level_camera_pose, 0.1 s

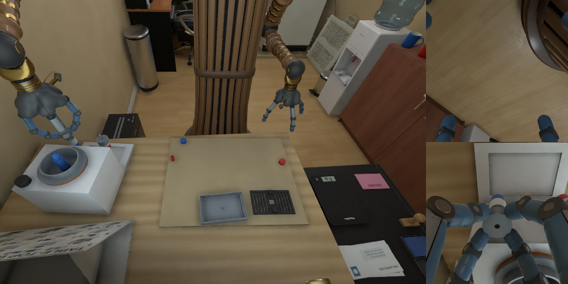R -502 522 480, 0 100 0, 68 0 -73, 33, tips 0 -26 178, 27 0 178, 0 27 178, -26 -1 178. L 422 740 841, 11 99 0, -97 10 -22, 195, tips 0 110 179, 110 0 179, 0 -110 179, -110 0 179. Base. Camera 1492, 3 76 65, 100 -4 0
R374631370500600500568500427033t500500500i500500500m500500500r500500500 L606685460511599500403510478195t500500500i500500500m500500500r500500500 B500500500

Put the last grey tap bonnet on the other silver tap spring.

R375632370500600500568500427018t500508496i488500494m500487493r513500493 L605685460
